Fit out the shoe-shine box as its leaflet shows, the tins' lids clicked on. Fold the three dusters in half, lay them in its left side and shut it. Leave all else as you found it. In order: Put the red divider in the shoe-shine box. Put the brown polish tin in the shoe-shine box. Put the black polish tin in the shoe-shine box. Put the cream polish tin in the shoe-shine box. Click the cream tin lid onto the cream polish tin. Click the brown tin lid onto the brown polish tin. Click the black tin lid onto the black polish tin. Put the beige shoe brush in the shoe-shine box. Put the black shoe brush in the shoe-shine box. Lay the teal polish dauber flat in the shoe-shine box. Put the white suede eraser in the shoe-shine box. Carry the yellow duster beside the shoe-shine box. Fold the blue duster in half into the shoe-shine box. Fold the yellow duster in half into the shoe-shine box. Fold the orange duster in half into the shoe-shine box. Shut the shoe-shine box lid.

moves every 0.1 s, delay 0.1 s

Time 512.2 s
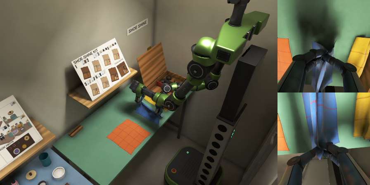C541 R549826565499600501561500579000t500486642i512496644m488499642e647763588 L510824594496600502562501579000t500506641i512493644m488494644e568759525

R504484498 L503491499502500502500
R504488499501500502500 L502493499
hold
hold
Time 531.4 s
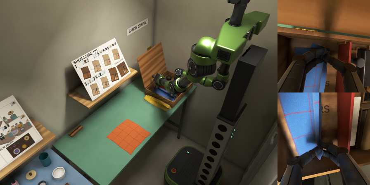C541 R590836631510599513560484578000t500486642i512496644m488499642e665765588 L550836659482593533560484578000t500506641i512493644m488494644e576748554

hold
L501499500
hold
L500499499
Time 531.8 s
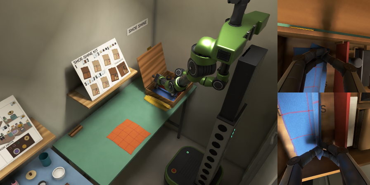C541 R590836631510599514560483578000t500486642i512496644m488499642e665765588 L551836660482592534560483578000t500506641i512493644m488494644e575747555

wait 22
L500499498
L499499497t500488494i500511495m500510495
Lt500501500i500500499m500499500
Lt500512504i500490502m500489502
Lt500515504i500487502m500486502
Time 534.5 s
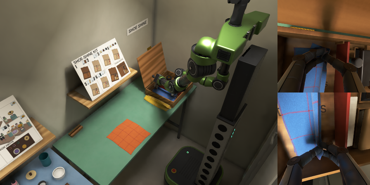C541 R590836631510599514560483578000t500486642i512496644m488499642e665765588 L550836660482592534560483578000t500507641i512492644m488493644e575748554

Lt500515504i500488502m500487502
Lt500507501i500494501m500493501
Lm500498501
hold
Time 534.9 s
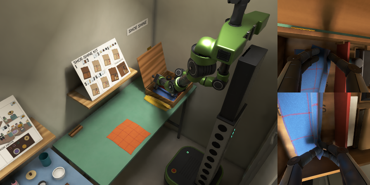C541 R590836631511599514560483578000t500486642i512496644m488499642e665765588 L550836659482592534560483578025t500522645i512480646m488480647e575748554

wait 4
L500499498
hold
hold
L500499498
hold
hold
L500499498499500501500
L501499498497500502500
L501500498495500503500
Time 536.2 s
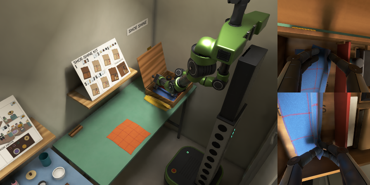C541 R590836631511599514560483578000t500486642i512496644m488499642e665765588 L550836659482593533560484578025t500522645i512480646m488480647e576748554

L501500498493500505500
L501501498493501506500
L501500498493501506500
L501500498494500505500
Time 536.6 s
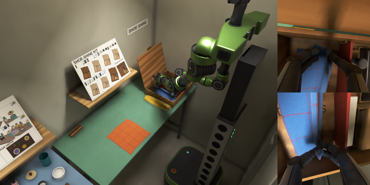C541 R590836631511599514560483578000t500486642i512496644m488499642e665765588 L550837659477594526561493579025t500522645i512480646m488480647e576746557

L500499498495500503500
hold
L500499498
hold
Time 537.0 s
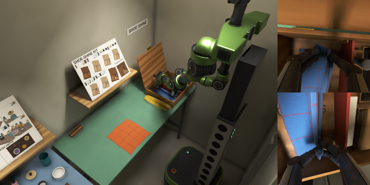C541 R590836631511599514560483578000t500486642i512496644m488499642e665765588 L550837658474594521562499579025t500522645i512480646m488480647e576745559

hold
hold
L501499500t500497500i500504500m500505499
L502499500t500496500
L502499501i500505500m500505500
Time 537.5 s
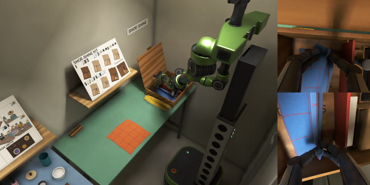C541 R590836631511599514560483578000t500486642i512496644m488499642e665765588 L550837659474594521562499579020t500520645i512483646m488483646e576744560

L502499500t500496500i500505500m500504500
Lt500496500i500505500m500504500
Lt500496500i500505500m500505500
Lt500496500i500505500m500505500
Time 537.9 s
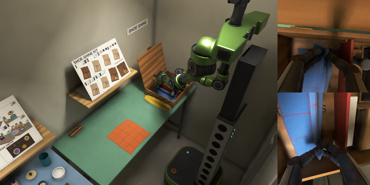C541 R590836631511599513560483578000t500486642i512496644m488499642e665765588 L551837659474594521562500579010t500515645i512488646m488488646e577744560

Lt500496500i500505500m500505500
L501499499t500496500i500505500m500505500
Lt500496500i500505500m500505500
Lt500496500i500505500m500505500
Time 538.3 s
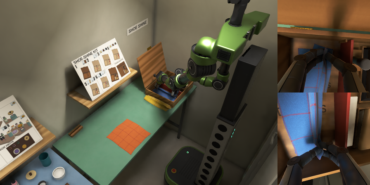C541 R590836631511599514560483578000t500486642i512496644m488499642e665765588 L551837659474594521562499579000t500510645i512494647m488493647e577744560

Lt500496500i500505500m500505500
L500498499t500495500i500506500m500506500
Lt500496499
Lt500488494i500510495m500510495
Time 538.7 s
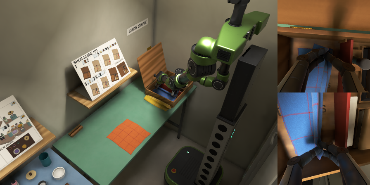C541 R590836631511599514560483578000t500486642i512496644m488499642e665765588 L551837659474594521562499579000t500510647i512496649m488496648e577744560

Rt500518491 Lt500478488i500518490m500518490
Lt500471483i500524486m500523487
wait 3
R499496497499500501500 L499494498500500501500
R498491495498500502500 L498489497
R496485492496500503500 L496483495500499501500
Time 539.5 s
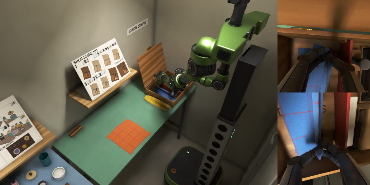C541 R590835631510599513560484578000t500486642i512496644m488499642e665765588 L550836659473594521562500579000t500508646i512496648m488497647e577745559

R495482491494500504500 L495480493
R494480490493500505500 L493477491
R493479489493500505500 L492478489
R493479489494500505500 L492478488
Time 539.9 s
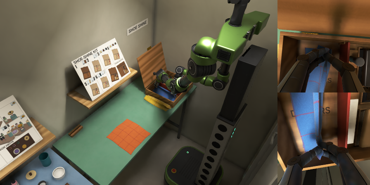C541 R588829628504600505561493579000t500486642i512496644m488499642e666765588 L548829657473594521561500579000t500508646i512496648m488497647e578750553

R492479489495500504500 L492478488
R493479490497500504500 L492478488
R493478490499500503500 L492478489
R494478490 L493477490
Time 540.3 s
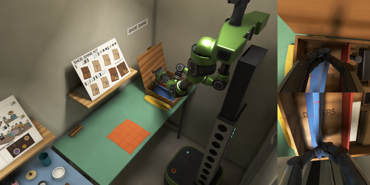C541 R585821624499600501561499579000t500486642i512496644m488499642e666765587 L545821653473594521561500579000t500508646i512496648m488497647e578753547

R494478490501500502500 L494477491
R495479491 L494478492
R496481492 L494479493
R497484494501500501500 L496483494
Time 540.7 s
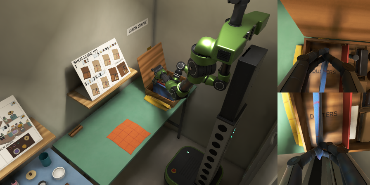C541 R583815622498600502561500579000t500486642i512496644m488499642e667765587 L543814650473594521561500579000t500508646i512496648m488497647e578754544

R498488495 L497487495
R499492497 L499492497
hold
hold
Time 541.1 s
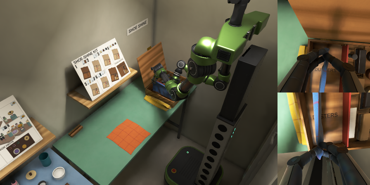C541 R582812621497600503561499579000t500486642i512496644m488499642e667765587 L543811649473594521561500579000t500508646i512496648m488497647e578755543

hold
hold
hold
hold
